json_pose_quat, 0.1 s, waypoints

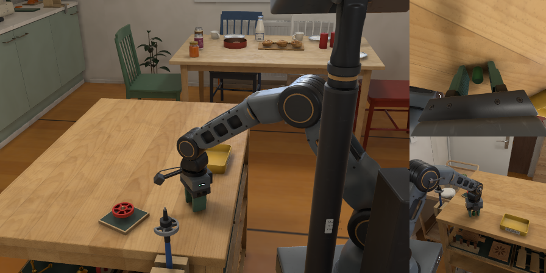R 318 406 874, 0 1 -100, 92 39 1, 40. Base. Camera -687 399 1579, 90 -2 -44, -4 -100 -2
{"arm": {"position": [0.318, 0.406, 0.874], "rotation": [0.000, 0.554, 0.833, 0.004], "gripper": 0.040}, "base": [0.000, 0.000, 0.000]}

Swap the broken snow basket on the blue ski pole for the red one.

{"arm": {"position": [0.317, 0.406, 0.882]}, "base": [0.000, 0.000, -0.001]}
